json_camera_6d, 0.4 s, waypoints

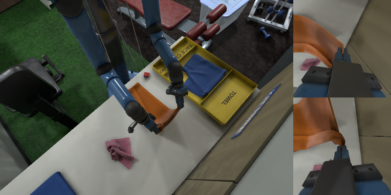R 51 180 994, 50 56 66, 55 38 -74, 5. L 196 47 1047, 21 88 42, 62 22 -76, 7. Base. Camera 1206, -4 -41 -91
{"right": {"position": [0.051, 0.180, 0.994], "rotation": [0.665, -0.737, 0.120, 0.555, 0.380, -0.740], "gripper": 0.005}, "left": {"position": [0.196, 0.047, 1.047], "rotation": [0.759, -0.418, 0.499, 0.617, 0.218, -0.756], "gripper": 0.007}, "base": [0.000, 0.000, 0.000]}

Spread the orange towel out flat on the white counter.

{"right": {"position": [0.051, 0.181, 0.993], "rotation": [0.667, -0.735, 0.120, 0.555, 0.383, -0.739], "gripper": 0.000}, "left": {"position": [0.196, 0.047, 1.048], "rotation": [0.757, -0.417, 0.502, 0.620, 0.217, -0.754], "gripper": 0.008}, "base": [0.000, 0.000, 0.000]}
